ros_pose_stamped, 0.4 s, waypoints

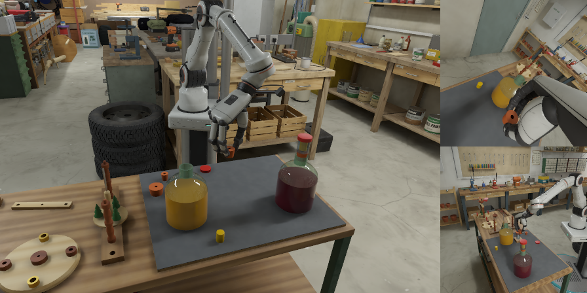R 662 226 220, 0 0 -100, 67 -74 -1, 24, tips 21 39 176, 33 85 178, 8 85 177, -14 61 79, -31 59 72. Base. Camera 1564 261 690, -89 -6 -46, -9 100 3
pose: {position: {x: 0.6624, y: 0.2259, z: 0.2196}, orientation: {x: -0.933, y: -0.359, z: 0.001, w: 0.003}}
gripper: {position: 0.0243}
thumb: {thumb_x: 0.0207, thumb_y: 0.0391, thumb_z: 0.1763}
index: {index_x: 0.0334, index_y: 0.0846, index_z: 0.1777}
middle: {middle_x: 0.0083, middle_y: 0.0849, middle_z: 0.1773}
ring: {ring_x: -0.0142, ring_y: 0.0608, ring_z: 0.0793}
little: {little_x: -0.0311, little_y: 0.0593, little_z: 0.0722}
base: {forward: 0.0000, left: 0.0000, turn_left: 0.000}

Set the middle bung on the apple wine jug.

pose: {position: {x: 0.7254, y: 0.1656, z: 0.2590}, orientation: {x: -0.925, y: -0.381, z: 0.001, w: -0.004}}
gripper: {position: 0.0100}
thumb: {thumb_x: 0.0222, thumb_y: 0.0553, thumb_z: 0.1722}
index: {index_x: 0.0322, index_y: 0.0745, index_z: 0.1750}
middle: {middle_x: 0.0080, middle_y: 0.0776, middle_z: 0.1738}
ring: {ring_x: -0.0144, ring_y: 0.0613, ring_z: 0.0789}
little: {little_x: -0.0303, little_y: 0.0589, little_z: 0.0721}
base: {forward: 0.0003, left: 0.0000, turn_left: 0.000}
